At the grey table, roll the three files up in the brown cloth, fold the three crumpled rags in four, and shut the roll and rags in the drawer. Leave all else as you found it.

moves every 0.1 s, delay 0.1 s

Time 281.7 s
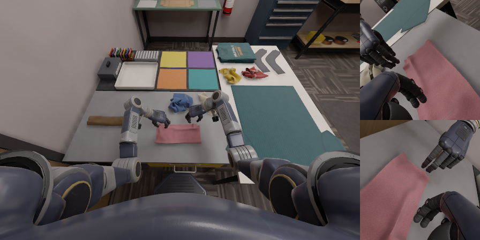C560 R520675350500600500400500501033t515523624i523571625m507571625r490540566l478539560e558625278 L469675340500600500400500501033t515477624i523429625m506429625r490460566l479461560e446629268 E500560

L501497498
hold
R500499499
L500500499
hold
R498500498 L502500497
R495501498 L505501495
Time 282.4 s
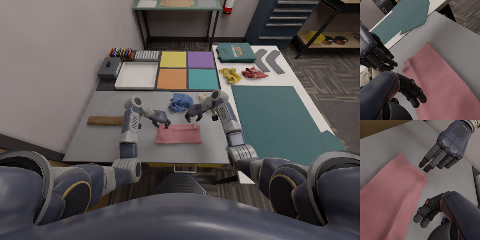C560 R520674350500600500400500501033t515523624i523571625m507571625r490540566l478539560e558625278 L470674339500600500400500501033t515477624i523429625m506429625r490460566l479461560e446629268 E500560

R491503498 L509503493
R487504497 L513504490
R483505496 L517505487
R482506496 L519506486
R481506496 L519506486
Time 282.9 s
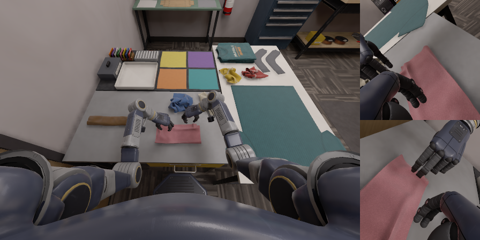C560 R514676349500600500400500501033t515523624i523571625m507571625r490540566l478539560e556625278 L476676335500600500400500501033t515477624i523429625m506429625r490460566l479461560e447631264 E500560

R481505496 L519506485
R481505497 L520506485
R481506497 L519506486
R482507496 L518506486
R484507496 L517507488
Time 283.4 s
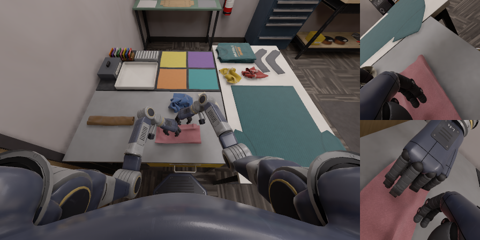C560 R503680348500600500400500501033t515523624i523571625m507571625r490540566l478539560e553625279 L486680327500600500400500501033t515477624i523429625m506429625r490460566l479461560e447632257 E500560

R487507497 L514508490
R490508498 L510508492
R493509498500501500500 L507509495
R495510497 L505510497
R496509498 L504510497
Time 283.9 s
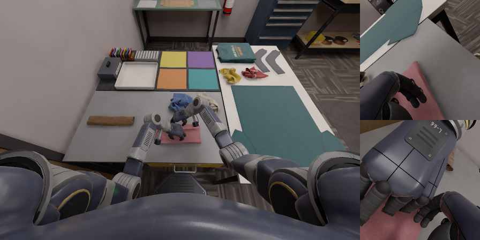C560 R496685347500600500400500501033t515523624i523571625m507571625r490540566l478539560e551624280 L493685323500600500400500501033t515477624i523429625m506429625r490460566l479461560e447632254 E500560

R497507498 L503508497
R498505498 L502505498
R499503498 L501503499
R499501499
hold
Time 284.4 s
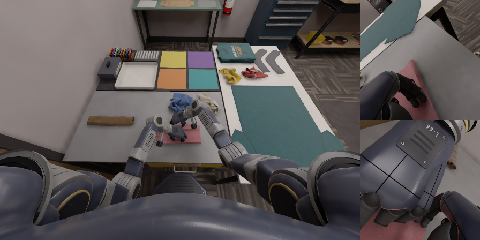C560 R495688346500600500400500501033t515523624i523571625m507571625r490540566l478539560e550624280 L495689322500600500400500501033t515477624i523429625m506429625r490460566l479461560e447632253 E500560

hold
hold
R501500499 L500500499
R501502499 L500501499i501499500
R500503499 L500502499
L500502499
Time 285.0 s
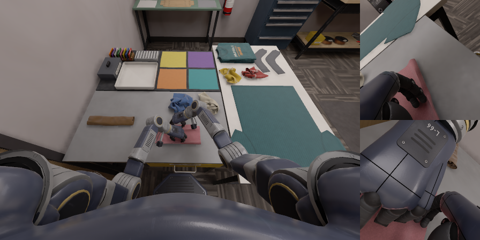C560 R495689346500600500400500502033t515523624i523571625m507571625r490540566l478539560e550624280 L495689322500600500400500501033t515477624i524429625m506429625r490460566l479461560e447632253 E500560

R500501499
L500501499
R500502499 L500502499
Rt500500501
Li499500500
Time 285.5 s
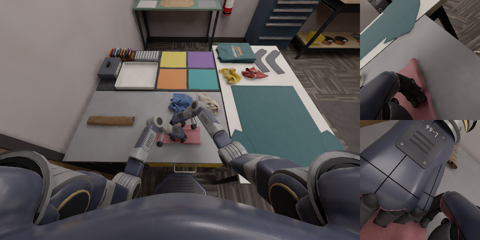C560 R495690346500600500400500502034t515522624i523571625m507570625r490540566l478539560e549624280 L495690322500600500400500501033t515477624i524429625m506429625r490460566l479461560e447632254 E500560

Ri501500500 L500502499
R501503499
Rt499500500 Lm501500501
Rm499501501
Ri499500500 Lt500501501
hold
Rt499502500m500500501 Lt500500501m500501500
Rt499506500i500496500m500495500 L499502499500500500500t500494500i500504500m500505500
hold
Rt500506500i500495500m500495500 Lt500493499i500504500m500505500
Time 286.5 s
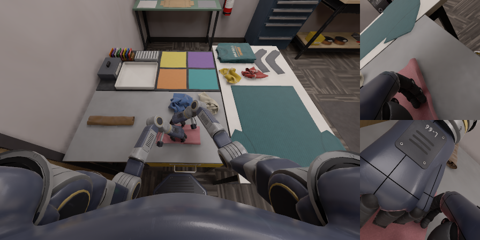C560 R495689347500600500400500502031t515524625i523570625m506569625r490540566l478539560e549624281 L495690323500600500400500501031t515476625i523430625m507431625r490460566l479461560e447632254 E500560

Rt500506499i500495500m500495500 Lt500494499i500504500m500505500
Rt500506499i500496500m500495500 Lt500494500i500504500m500505500
Ri500495500m500495500 Li500505500m500505500
Rt500504500i500495500m500495500 L500503498t500495500i500505500m500506500
Rt500504500i500495500m500495500 Lt500493500i500505500m500506500
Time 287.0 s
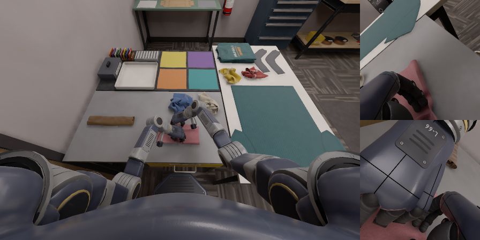C560 R495690347500600500400500502016t515530624i523562625m506561625r490540566l478539560e549624281 L495690323500600500400500501017t515470625i523436625m507439626r490460566l479461560e447632254 E500560

Rt499504500i500495500m500495500 L499503498500500500500i500505500m500506500
Rt499505500i500495500m500495500 Lt501493499i500505500m500506500
Rt499505500i500494500m500495500 Lt501492499i500506500m500506500
Rt499506500i500494500m500495500 L500503498t500492499i500506499m499506499
Rt499502499i500494499m500495500 Lt500497499i500507499
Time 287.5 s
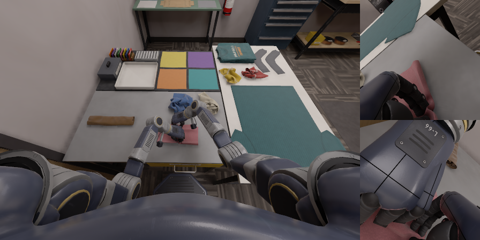C560 R495689347500600500400500502006t516534625i524555626m506554625r490540566l478539560e549624281 L495690323501600501400501501004t515464625i523443626m507447626r490460566l479461560e446632254 E500560

Ri500493498m500495500 Li500506499m500501499
Rt499506498i499497499m500499499 Li500506499
Rt500515496i498495498m500497497r500500498l500501498 Lt501497499i499506498
Rt501524492i497491496m499493495r500500497l501500497 Lt502487497i498505498m499505498r500500499l500500499
Rt502528490i497488495m499490495r500500497l501501497 Lt503479493i497508497m499509496r500500497l500500497
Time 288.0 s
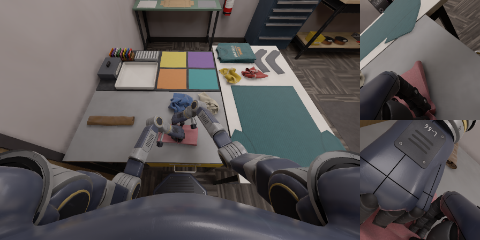C560 R495689347500600500400500502002t516534625i524551626m506551625r490540566l478539559e549624281 L495690323501600500400501501001t514464625i525449626m507449625r490460566l479461560e447632254 E500560

Rr500500497l501501497 Lt504473489i497510495m499512494l501500497
Rr500500497 Li497511495r500500497
R500503498m499489494r500500497l500500498 Lt503473489r500500497l501499498
Rr500500497l500500498 Lr500500497l500500498
Rl500500498 Lr500500497l500500498
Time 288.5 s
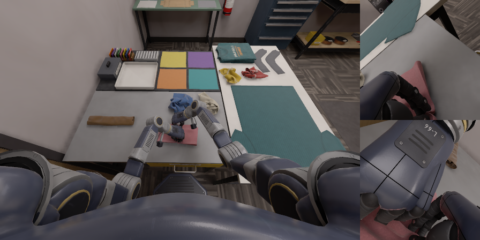C560 R495689347500600500400500502000t516536625i526551626m505551625r490540561l479540555e549624281 L495690323500600501400500501000t515463625i524450625m509450625r490460562l479461556e446632254 E500560

R500502499r500501497l500501498 Lr500500497l500500498
Rl500501498 Ll500499498
Lr500499498l500499498
Rr499501499l500501499 Lr500499498l500499498
hold
Rr500501499 Lr499499499l500499499
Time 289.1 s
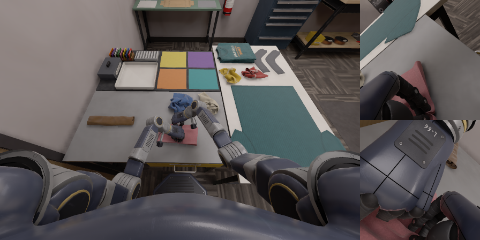C560 R495689347500600500400500502000t516536625i526551626m504551625r490541557l478542551e549624281 L495690323500600500400500501000t515463625i524450625m509450625r490459557l478459552e446632254 E500560

R500503498r500502499
Lr500499499
Lr500498499
hold
L500504498
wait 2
R501501499 L499502498
R501499498 L499500498
R500496498 L500497498
R500492499 L500493498t503474489
